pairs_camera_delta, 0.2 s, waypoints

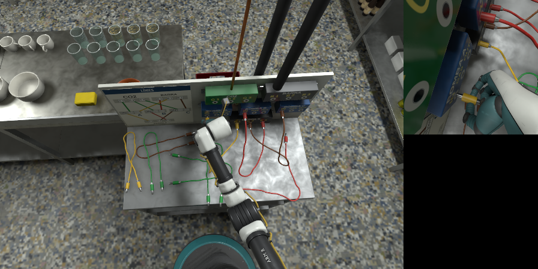R 13 -52 1077, -65 -19 73, 71 20 68, 1, tips 18 38 105, 19 61 107, 6 46 62, -10 44 56, -22 42 51. Base. Camera 2003, -1 -36 -93

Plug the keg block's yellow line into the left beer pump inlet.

position x=+0 y=-1 z=-1 rotation rx=+0.1 ry=+0.0 rz=-0.1 grip=-1 thumb thumb_x=+3 thumb_y=+21 thumb_z=-15 index index_x=+3 index_y=-20 index_z=-13 middle middle_x=+0 middle_y=+0 middle_z=+0 ring ring_x=+0 ring_y=+0 ring_z=+0 little little_x=+0 little_y=+0 little_z=+0 | base forward=+0 left=+0 turn_left=+0.0
